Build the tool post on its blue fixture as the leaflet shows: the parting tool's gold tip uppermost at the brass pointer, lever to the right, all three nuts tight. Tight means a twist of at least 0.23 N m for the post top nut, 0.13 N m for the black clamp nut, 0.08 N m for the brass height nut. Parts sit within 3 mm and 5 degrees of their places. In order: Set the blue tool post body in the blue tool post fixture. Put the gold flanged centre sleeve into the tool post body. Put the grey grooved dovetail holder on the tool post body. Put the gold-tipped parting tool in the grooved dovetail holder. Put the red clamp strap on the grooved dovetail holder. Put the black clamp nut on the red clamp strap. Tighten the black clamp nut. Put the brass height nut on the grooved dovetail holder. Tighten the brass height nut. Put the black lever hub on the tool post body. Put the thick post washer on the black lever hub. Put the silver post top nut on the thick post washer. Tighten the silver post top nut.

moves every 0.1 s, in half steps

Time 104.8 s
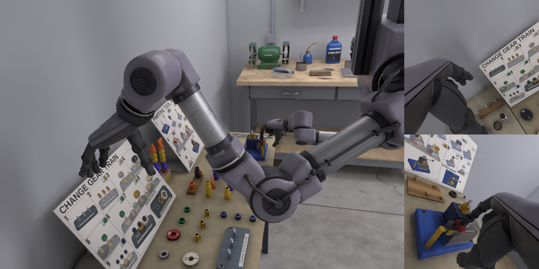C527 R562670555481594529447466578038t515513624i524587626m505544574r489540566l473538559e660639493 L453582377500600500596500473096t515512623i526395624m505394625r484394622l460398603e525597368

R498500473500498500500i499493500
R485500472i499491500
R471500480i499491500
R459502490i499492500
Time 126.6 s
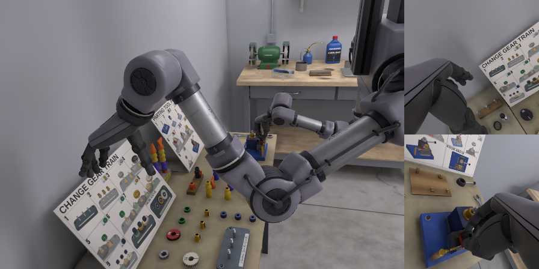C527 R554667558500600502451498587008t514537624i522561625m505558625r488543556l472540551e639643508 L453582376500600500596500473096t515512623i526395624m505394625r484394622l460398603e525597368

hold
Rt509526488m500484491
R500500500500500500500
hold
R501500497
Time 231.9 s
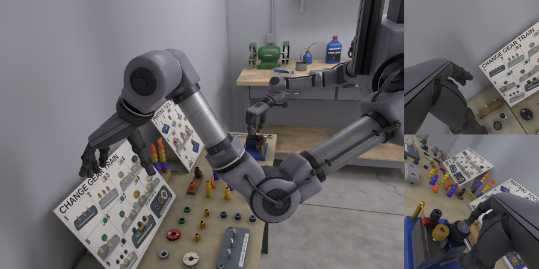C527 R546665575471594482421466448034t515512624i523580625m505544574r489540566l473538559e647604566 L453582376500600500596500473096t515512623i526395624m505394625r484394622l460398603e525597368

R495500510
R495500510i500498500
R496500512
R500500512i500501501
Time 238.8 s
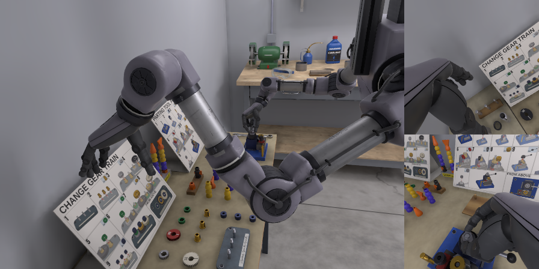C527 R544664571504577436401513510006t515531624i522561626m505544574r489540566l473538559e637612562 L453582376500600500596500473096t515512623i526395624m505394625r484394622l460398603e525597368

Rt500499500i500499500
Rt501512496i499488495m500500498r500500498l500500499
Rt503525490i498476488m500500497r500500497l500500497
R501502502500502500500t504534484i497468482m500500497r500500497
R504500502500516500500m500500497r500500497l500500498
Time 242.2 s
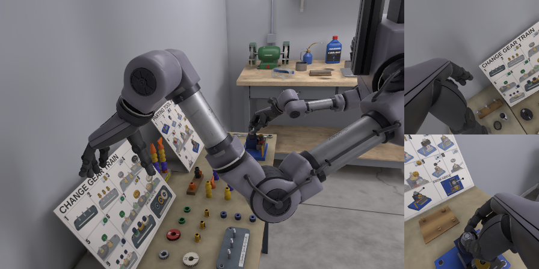C527 R546664570446576465461514591001t511536622i522559625m505545563r488543555l472540550e662620546 L453582376500600500596500473096t515512623i526395624m505394625r484394622l460398603e525597368

R500500500502510499500
R500500500502516499500
R500500500500514500500t516530485
hold
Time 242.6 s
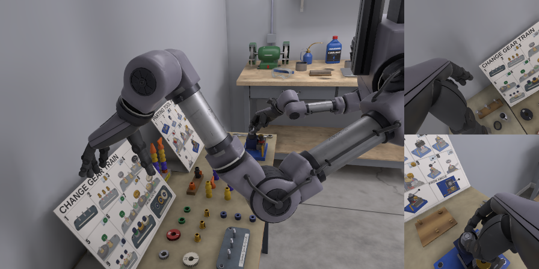C527 R546664570444577469467514593001t512536622i522559625m505545563r488543555l472540550e662622543 L453582376500600500596500473096t515512623i526395624m505394625r484394622l460398603e525597368

hold
Rt512523491i498473486
R498500501500504500500t504508498i499490497
Rt499500500i500501500
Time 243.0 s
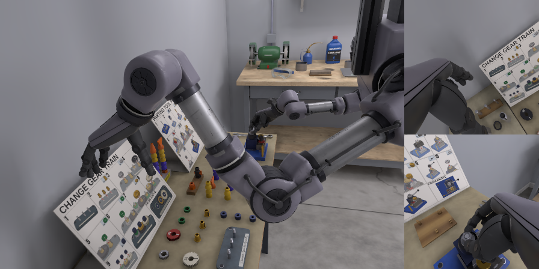C527 R546664570444577469468514594002t512535623i522559625m505545563r488543555l472540550e661623543 L453582376500600500596500473096t515512623i526395624m505394625r484394622l460398603e525597368

R498500501500502500500t500500499
Rt501500500i500501500
Rt501500500
Rt501498500i500503500
R500498500t503493500i501507499m500499503r500499503l500499503
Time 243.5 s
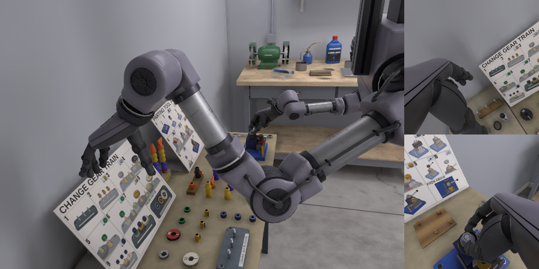C527 R546664570443577470468514594006t510532623i522562626m505545563r488543555l472540550e661623542 L453582376500600500596500473096t515512623i526395624m505394625r484394622l460398603e525597368

R500490500t505490501i501508500m500499507r500497506l501498505
R499482498502498499500t504491501m500498507r500497507l501498506
R497474499507498489500t502496501m500500506r500498506l500499505
R497468499513498476500t500500501m500500505r500500505l500499504
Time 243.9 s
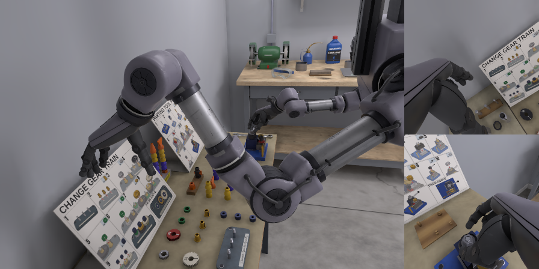C527 R546661570446579471468513594019t515522624i522569626m505543570r489540563l473538557e661622544 L453582376500600500596500473096t515512623i526395624m505394625r484394622l460398603e525597368

R493456497520498464500
R493444497525496457500
R491432496530496449500
R491428496533496442500
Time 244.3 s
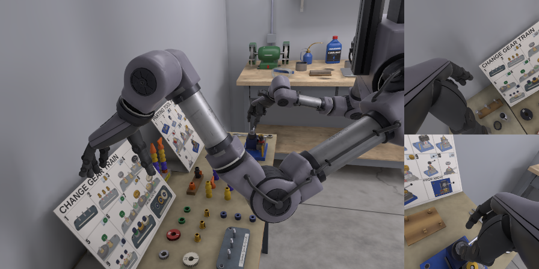C527 R546650571472595486469505595018t515523625i522570626m505543574r489540566l473537559e643632539 L453582376500600500596500473096t515512623i526395624m505394625r484394622l460398603e525597368

R490442492526496451500
R492460491519498462500
R500482496511498477500
hold
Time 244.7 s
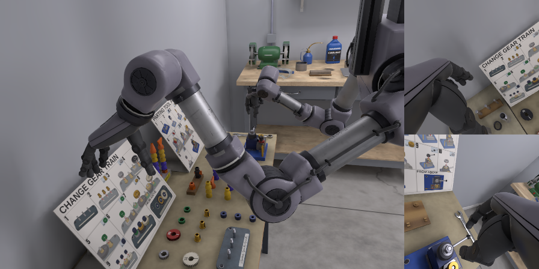C527 R545641570498600500468500595018t515523625i522570626m505543574r489540566l473537559e618638525 L453582376500600500596500473096t515512623i526395624m505394625r484394622l460398603e525597368

hold
hold
hold
hold
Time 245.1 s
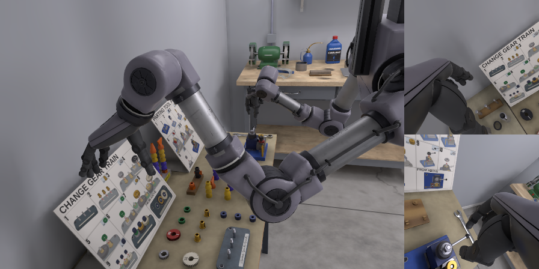C527 R545641570500600500467500595018t515523625i522570626m505543574r489540566l473537559e618639525 L453582376500600500596500473096t515512623i526395624m505394625r484394622l460398603e525597368

hold
hold
hold
hold
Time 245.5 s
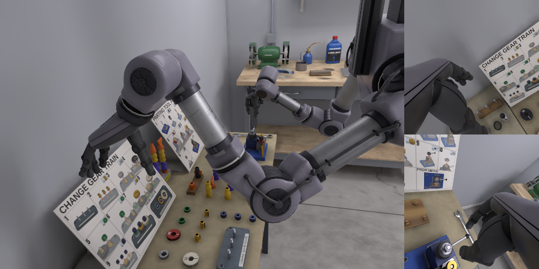C527 R545641570500600500467500595018t515523625i522570626m505543574r489540566l473537559e618639525 L453582376500600500596500473096t515512623i526395624m505394625r484394622l460398603e525597368

hold
hold
hold
hold
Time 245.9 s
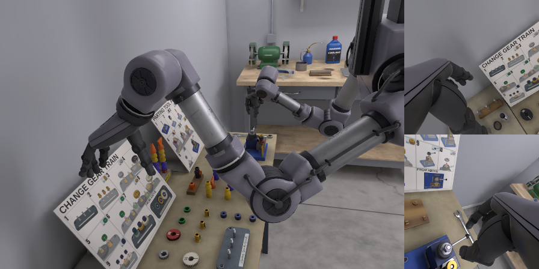C527 R545641570500600500467500595018t515523625i522570626m505543574r489540566l473537559e618639525 L453582376500600500596500473096t515512623i526395624m505394625r484394622l460398603e525597368

done
